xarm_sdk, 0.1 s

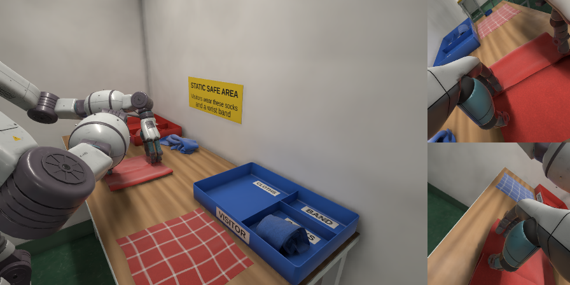R 431 65 38, 0 5 -100, -2 100 5, 53, tips 22 21 153, 30 94 155, 6 95 154. L 619 65 38, 0 4 -100, -1 100 4, 53, tips 21 -22 153, 30 -95 155, 6 -95 155. Base. Camera 298 -887 477, 54 76 -36, 82 -57 1
right.set_servo_cartesian([431.0, 64.5, 38.3, 177.3, -0.1, -178.7])
right.set_gripper_position(376)
right.move_thumb(21.6, 21.2, 153.4)
right.move_index(30.1, 94.0, 154.6)
right.move_middle(5.9, 94.5, 154.0)
left.set_servo_cartesian([619.1, 64.8, 37.5, 177.6, -0.2, -179.2])
left.set_gripper_position(375)
left.move_thumb(21.2, -21.6, 153.0)
left.move_index(29.9, -94.6, 154.6)
left.move_middle(5.8, -94.5, 154.7)
base.move(0.0, 0.0, 0.0)

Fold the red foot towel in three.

right.set_servo_cartesian([430.6, 68.0, 40.3, 177.8, -0.4, -179.2])
right.set_gripper_position(340)
right.move_thumb(21.6, 25.2, 153.4)
right.move_index(30.1, 90.0, 154.6)
right.move_middle(5.9, 91.5, 155.0)
left.set_servo_cartesian([618.2, 69.6, 39.5, 178.0, -0.4, -179.2])
left.set_gripper_position(339)
left.move_thumb(21.2, -25.6, 153.0)
left.move_index(29.9, -91.6, 154.6)
left.move_middle(5.8, -90.5, 154.7)
base.move(0.1, 0.0, 0.0)
